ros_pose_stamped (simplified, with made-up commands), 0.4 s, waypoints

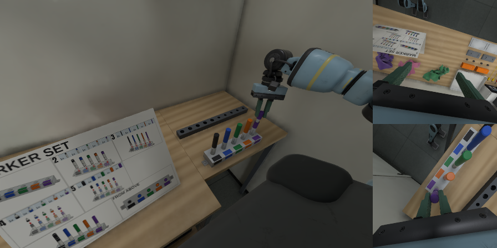R 420 -551 158, -19 18 -97, 67 74 0, 19. L 464 374 490, 0 0 -100, 0 100 0, 110. Base. Head -31 42. Camera 183 -43 524, 63 -38 -67, -51 -86 0
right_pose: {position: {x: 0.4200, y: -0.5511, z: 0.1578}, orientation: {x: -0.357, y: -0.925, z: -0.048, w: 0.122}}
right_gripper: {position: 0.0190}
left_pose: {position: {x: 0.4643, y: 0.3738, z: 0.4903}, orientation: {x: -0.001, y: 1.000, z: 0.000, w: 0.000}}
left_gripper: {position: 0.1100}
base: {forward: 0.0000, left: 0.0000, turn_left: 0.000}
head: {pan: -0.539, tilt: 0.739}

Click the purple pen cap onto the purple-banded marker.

right_pose: {position: {x: 0.4195, y: -0.5506, z: 0.1281}, orientation: {x: -0.357, y: -0.925, z: -0.048, w: 0.124}}
right_gripper: {position: 0.0000}
base: {forward: -0.0001, left: -0.0001, turn_left: 0.000}
